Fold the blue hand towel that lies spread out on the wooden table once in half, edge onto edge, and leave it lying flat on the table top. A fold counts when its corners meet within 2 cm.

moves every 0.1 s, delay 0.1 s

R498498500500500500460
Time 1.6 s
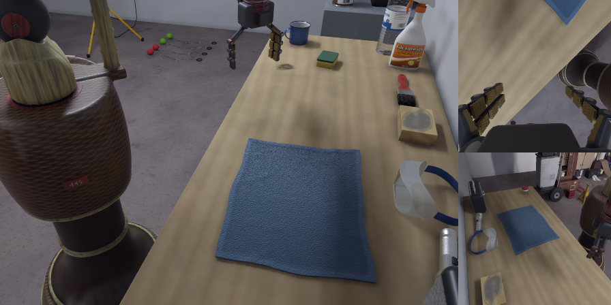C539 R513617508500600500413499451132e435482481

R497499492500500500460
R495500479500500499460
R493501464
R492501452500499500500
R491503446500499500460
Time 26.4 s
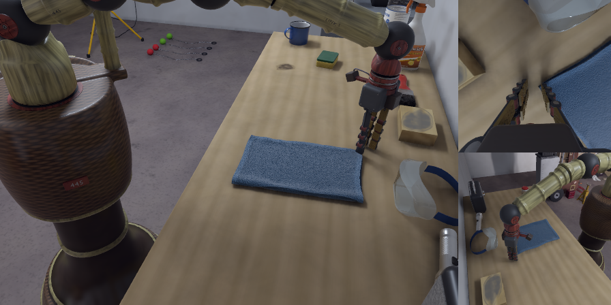C539 R585645445500600500427500431031e484545452

R497497501
hold
hold
hold
hold
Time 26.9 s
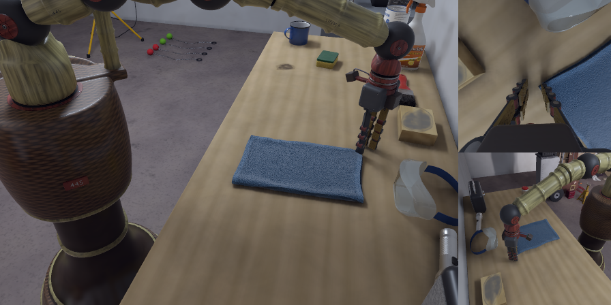C539 R585645445500600499427500431031e484544452

hold
hold
R498497500
R498490501
R498479501
R499462502
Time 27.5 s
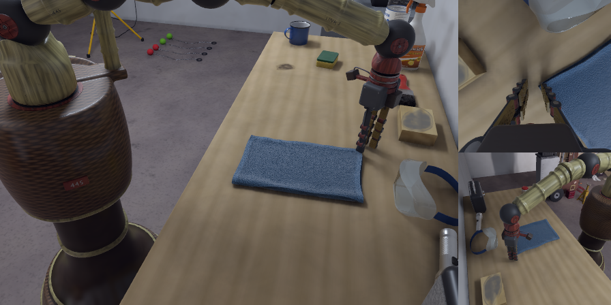C539 R586641445500600500427500431031e483542452

R499450503
R500443503
R500444503
R500450503
R498460503
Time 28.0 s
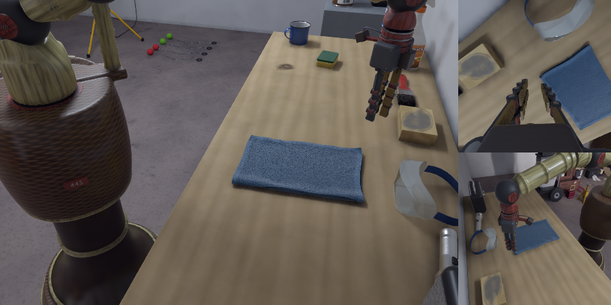C539 R587615446501600500427500431031e481532453

R497476502
hold
hold
hold
R496498500
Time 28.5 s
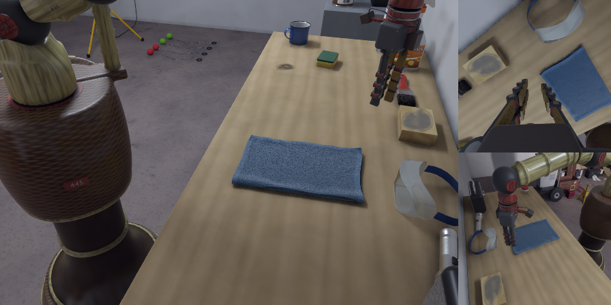C539 R587609447500600500427500431031e481531453

hold
R495497500
R495498501
R495498501
hold
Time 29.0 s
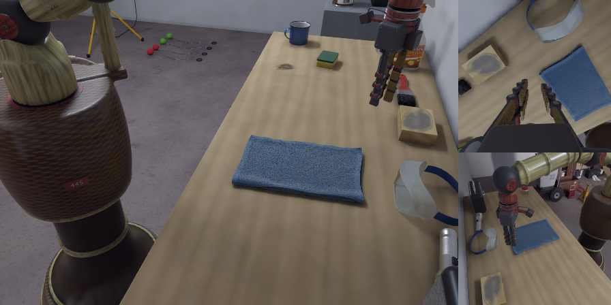C539 R587609447500600500427500431031e481530453

hold
hold
hold
hold
hold
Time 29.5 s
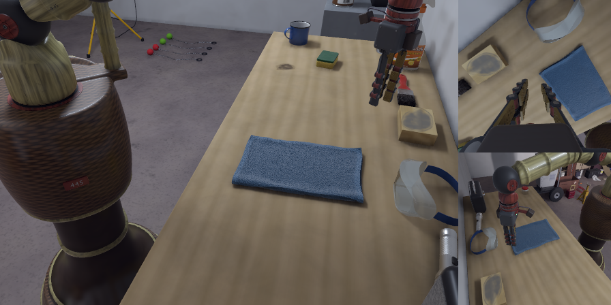C539 R587609447500600500427500431031e481530453

hold
hold
hold
hold
hold
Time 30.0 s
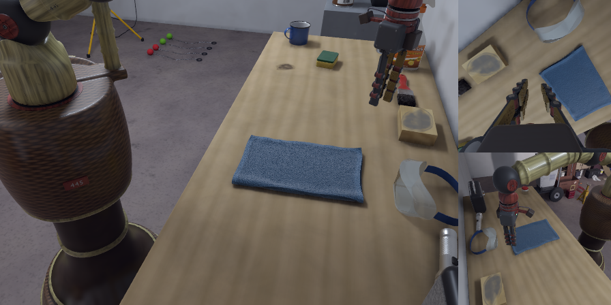C539 R587609447500600500427500431031e481530453

done
